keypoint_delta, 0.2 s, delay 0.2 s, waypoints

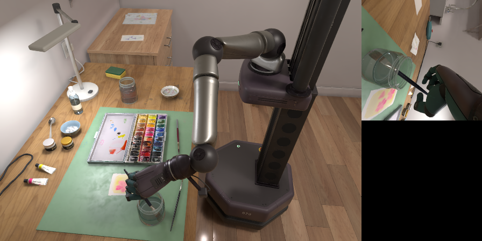R -140 647 443, -66 55 51, -61 0 -79, 13, tips 17 27 106, 18 67 108, 6 44 74, -10 40 66, -22 38 59. Camera 1518, 0 67 75, 100 0 0

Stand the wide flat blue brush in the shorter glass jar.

R509493493510498515488498486t498488502i498512500m500500500r500500500l500500500
